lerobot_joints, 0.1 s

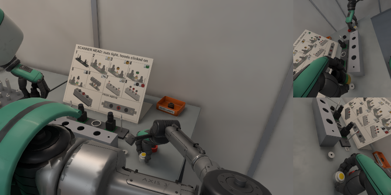R joints 101 89 -111 125 87 -38 -13, 416 -261 21, 0 -1 -100, 69 72 -1, 24, tips 15 26 124, 24 66 126, 6 64 125, -10 41 58, -21 39 53. L joints 125 84 -112 131 105 -55 -17, 396 192 152, 0 -1 -100, -49 87 -1, 24, tips 15 -27 124, 24 -68 125, 6 -65 125, -10 -43 56, -22 -41 51. Torso joints 224. Base. Camera -133 -456 598, 82 30 -50, 37 -93 5
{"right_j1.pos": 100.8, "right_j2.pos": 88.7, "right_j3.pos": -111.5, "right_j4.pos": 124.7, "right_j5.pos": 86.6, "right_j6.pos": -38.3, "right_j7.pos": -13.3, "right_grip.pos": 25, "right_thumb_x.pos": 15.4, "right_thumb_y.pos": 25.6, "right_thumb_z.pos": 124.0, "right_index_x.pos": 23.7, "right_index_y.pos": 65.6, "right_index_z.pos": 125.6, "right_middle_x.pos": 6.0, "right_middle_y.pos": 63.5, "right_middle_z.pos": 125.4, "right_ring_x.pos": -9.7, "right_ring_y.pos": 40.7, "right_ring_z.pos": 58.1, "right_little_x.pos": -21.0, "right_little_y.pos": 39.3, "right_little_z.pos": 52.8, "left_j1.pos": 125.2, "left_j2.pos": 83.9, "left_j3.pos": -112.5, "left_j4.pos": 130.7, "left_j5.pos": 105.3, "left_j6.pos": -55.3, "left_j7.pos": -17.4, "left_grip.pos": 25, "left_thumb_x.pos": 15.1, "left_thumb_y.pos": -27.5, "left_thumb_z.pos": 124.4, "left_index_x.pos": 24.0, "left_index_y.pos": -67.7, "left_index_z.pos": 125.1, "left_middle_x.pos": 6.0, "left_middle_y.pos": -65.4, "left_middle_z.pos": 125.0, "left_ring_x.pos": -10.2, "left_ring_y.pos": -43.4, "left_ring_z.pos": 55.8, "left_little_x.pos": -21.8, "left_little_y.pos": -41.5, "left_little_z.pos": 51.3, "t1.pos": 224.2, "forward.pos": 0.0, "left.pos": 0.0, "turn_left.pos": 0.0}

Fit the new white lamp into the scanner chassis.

{"right_j1.pos": 101.6, "right_j2.pos": 88.9, "right_j3.pos": -110.4, "right_j4.pos": 125.3, "right_j5.pos": 87.1, "right_j6.pos": -39.9, "right_j7.pos": -12.6, "right_grip.pos": 10, "right_thumb_x.pos": 17.2, "right_thumb_y.pos": 47.0, "right_thumb_z.pos": 117.3, "right_index_x.pos": 21.9, "right_index_y.pos": 53.7, "right_index_z.pos": 122.3, "right_middle_x.pos": 6.1, "right_middle_y.pos": 52.7, "right_middle_z.pos": 121.4, "right_ring_x.pos": -9.7, "right_ring_y.pos": 41.6, "right_ring_z.pos": 56.3, "right_little_x.pos": -21.0, "right_little_y.pos": 40.3, "right_little_z.pos": 52.0, "left_j1.pos": 125.2, "left_j2.pos": 84.0, "left_j3.pos": -112.5, "left_j4.pos": 130.7, "left_j5.pos": 105.3, "left_j6.pos": -55.4, "left_j7.pos": -17.4, "left_grip.pos": 9, "left_thumb_x.pos": 18.8, "left_thumb_y.pos": -56.6, "left_thumb_z.pos": 113.3, "left_index_x.pos": 21.3, "left_index_y.pos": -49.6, "left_index_z.pos": 119.1, "left_middle_x.pos": 5.8, "left_middle_y.pos": -52.7, "left_middle_z.pos": 120.0, "left_ring_x.pos": -10.5, "left_ring_y.pos": -42.9, "left_ring_z.pos": 55.8, "left_little_x.pos": -21.3, "left_little_y.pos": -41.0, "left_little_z.pos": 51.7, "t1.pos": 224.3, "forward.pos": 0.1, "left.pos": 0.0, "turn_left.pos": 0.0}
